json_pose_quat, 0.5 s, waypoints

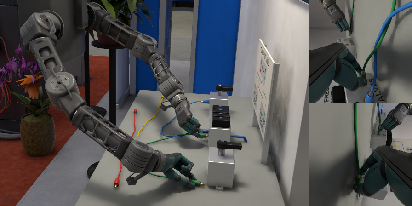R 679 -498 862, 82 4 -57, -3 100 4, 10, tips 15 29 124, 16 65 126, 6 44 74, -10 41 66. L 661 -197 895, 77 3 -63, -1 100 4, 2, tips 16 -35 124, 16 -59 125, 6 -45 62, -10 -43 56. Base. Camera 816 -1644 1518, -21 92 -33, 97 24 3
{"right": {"position": [0.679, -0.498, 0.862], "rotation": [0.464, -0.004, 0.886, 0.023], "gripper": 0.010, "thumb": [0.015, 0.029, 0.124], "index": [0.016, 0.065, 0.126], "middle": [0.006, 0.044, 0.074], "ring": [-0.010, 0.041, 0.066]}, "left": {"position": [0.661, -0.197, 0.895], "rotation": [0.427, 0.002, 0.904, 0.019], "gripper": 0.002, "thumb": [0.016, -0.035, 0.124], "index": [0.016, -0.059, 0.125], "middle": [0.006, -0.045, 0.062], "ring": [-0.010, -0.043, 0.056]}, "base": [0.000, 0.000, 0.000]}

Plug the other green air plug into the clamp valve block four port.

{"right": {"position": [0.680, -0.498, 0.860], "gripper": 0.003, "thumb": [0.015, 0.033, 0.125], "index": [0.015, 0.059, 0.126], "middle": [0.006, 0.043, 0.074], "ring": [-0.010, 0.041, 0.065]}, "left": {"position": [0.663, -0.197, 0.895], "gripper": 0.000, "thumb": [0.019, -0.066, 0.110], "index": [0.022, -0.029, 0.109], "ring": [-0.010, -0.044, 0.056]}}
